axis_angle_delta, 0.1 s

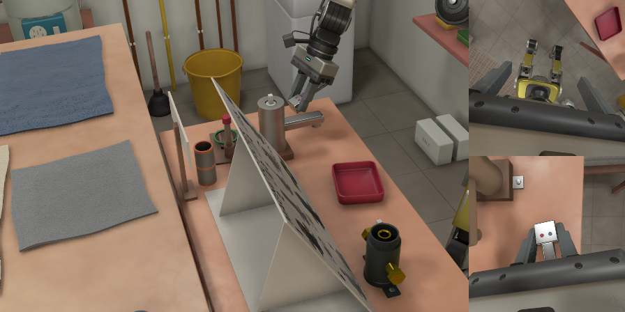R 269 -489 43, 45 -16 -88, -33 -94 0, 32. L 279 17 364, 0 0 -100, 0 -100 0, 110. Base. Camera 1273 350 855, -55 -59 -59, -69 72 -8

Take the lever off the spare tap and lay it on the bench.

right position: 0.0 0.0 -0.4; rotation: -0.33 -0.94 -0.01 9.1; gripper: 2.2
left position: -0.1 0.0 0.0; rotation: 0.12 -0.99 -0.06 0.1
base: 0.0 0.0 0.0
